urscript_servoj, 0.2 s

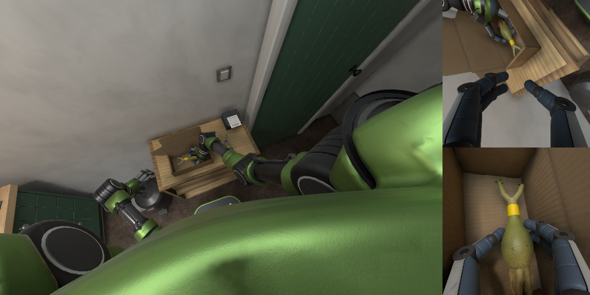R joints -20 15 49 33 -78 -6, 488 48 51, 33 53 -78, 93 -4 36, 33, tips 0 -26 145, 12 20 146, -12 27 146. L joints 31 -18 112 7 -93 -77, 390 278 204, 51 -53 -68, -47 49 -73, 26, tips 0 22 145, 12 -21 146, -12 -21 146. Torso joints 845. Base. Camera 89 -18 1027, 38 -13 -92, -33 -95 0
servoj([-0.3509, 0.2618, 0.8565, 0.5722, -1.3631, -0.0990]) # right
rq_move(188) # right
set_thumb([0.000, -0.026, 0.145]) # right
set_index([0.012, 0.020, 0.146]) # right
set_middle([-0.012, 0.027, 0.146]) # right
servoj([0.5492, -0.3083, 1.9590, 0.1213, -1.6192, -1.3428]) # left
rq_move(203) # left
set_thumb([0.000, 0.022, 0.145]) # left
set_index([0.012, -0.021, 0.146]) # left
set_middle([-0.012, -0.021, 0.146]) # left
set_torso([0.845])
set_base([0.000, 0.000, 0.0000])

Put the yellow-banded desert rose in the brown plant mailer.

servoj([-0.3512, 0.2860, 0.7922, 0.5757, -1.3365, -0.1181]) # right
rq_move(218) # right
set_thumb([0.000, -0.022, 0.145]) # right
set_index([0.012, 0.017, 0.146]) # right
set_middle([-0.012, 0.023, 0.146]) # right
rq_move(202) # left
set_base([0.000, 0.000, 0.0001])
